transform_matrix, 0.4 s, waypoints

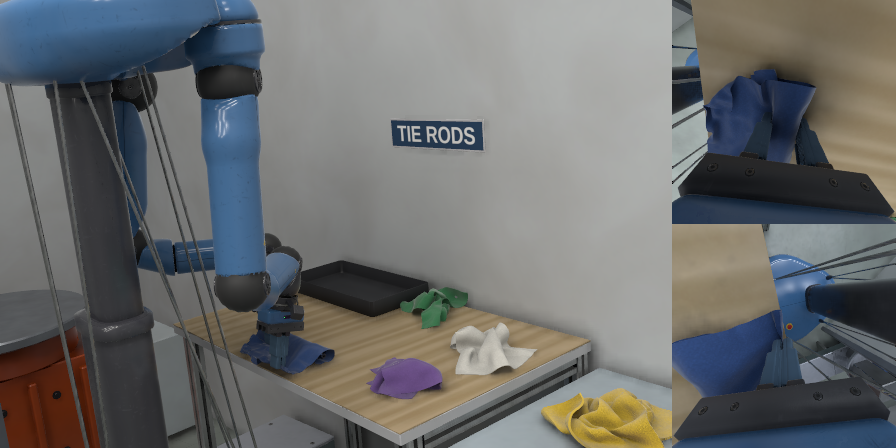R 214 -47 883, -21 0 -98, -98 2 21, 2. L 311 105 877, 0 0 -100, 100 -1 0, 34. Base. Camera -632 -1452 1544, 58 78 -22, 79 -61 -9
right matrix: -0.017 -0.978 -0.208 0.214 -1.000 0.017 0.001 -0.047 0.003 0.208 -0.978 0.883; gripper: 0.002
left matrix: 0.008 1.000 0.002 0.311 1.000 -0.008 -0.003 0.105 -0.003 0.002 -1.000 0.877; gripper: 0.034
base: 0.000 0.000 0.000

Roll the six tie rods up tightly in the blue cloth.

right matrix: -0.017 -0.978 -0.208 0.214 -1.000 0.017 0.002 -0.046 0.002 0.208 -0.978 0.883; gripper: 0.017
left matrix: 0.005 1.000 0.006 0.311 1.000 -0.005 -0.002 0.105 -0.002 0.006 -1.000 0.874; gripper: 0.030
